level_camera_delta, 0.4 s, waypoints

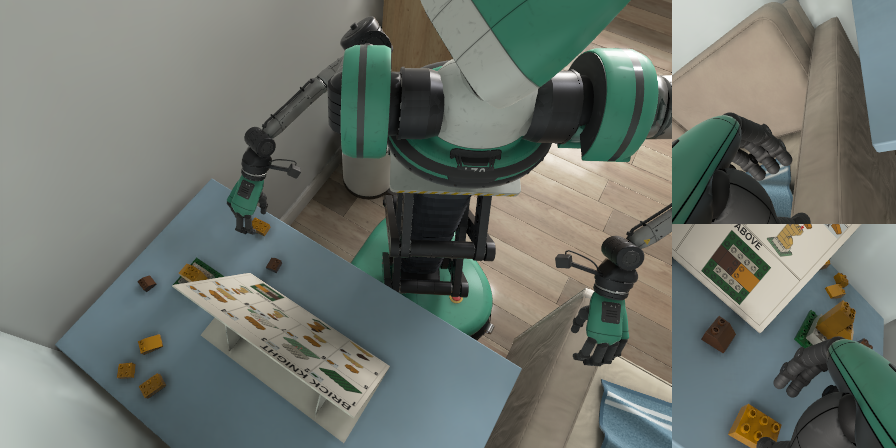R -247 997 534, -1 100 0, -47 -1 -88, 46, tips 15 16 124, 23 77 126, 6 77 126, -10 40 66, -21 39 59. L 478 968 208, -4 99 -16, 15 17 97, 46, tips 15 -17 124, 21 -77 125, 4 -78 125, -12 -78 122, -27 -80 109. Base. Camera 1782, -4 89 46, 100 4 0

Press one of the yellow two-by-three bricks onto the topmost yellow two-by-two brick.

R501503501500500500501t500500500i500500500m500499500r500500500l500500500 L500500500500500500501t500500500i500500500m500499500r500500500l500499500 B500500500
